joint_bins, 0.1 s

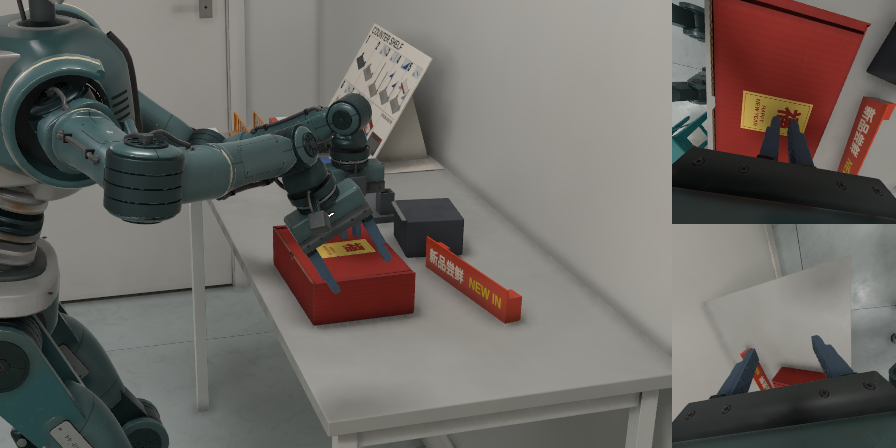R joints 114 81 -122 129 -115 64 -36, 429 -329 962, 48 0 -88, -88 0 -48, 75. L joints 49 -9 -34 71 21 -115 129, 515 -1 887, 2 0 -100, 100 1 2, 12. Torso joints 396. Base. Camera -7 -1733 1594, 26 90 -36, 96 -27 1

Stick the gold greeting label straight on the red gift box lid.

128 128 128 128 128 128 128 173 129 128 127 127 130 128 129 28 128 128 128 128
